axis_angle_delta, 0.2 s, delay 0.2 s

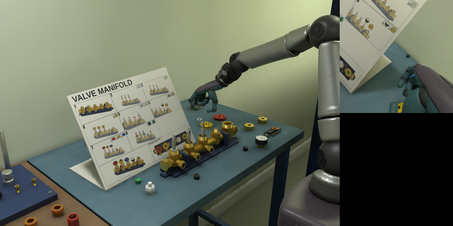R 610 -78 88, -2 16 -99, 94 33 4, 19, tips 17 23 107, 17 71 108, 6 44 74, -10 40 66, -22 39 60. Base. Camera -229 935 632, 65 -65 -38, -71 -70 -1

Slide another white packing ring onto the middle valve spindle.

position: 6.6 -6.4 -4.9; rotation: -0.77 0.53 0.36 1.6; gripper: 1.9; thumb: 0.0 0.0 0.0; index: 0.0 0.0 0.0; middle: 0.0 0.0 0.0; ring: 0.0 0.0 0.0; little: 0.0 0.0 0.0
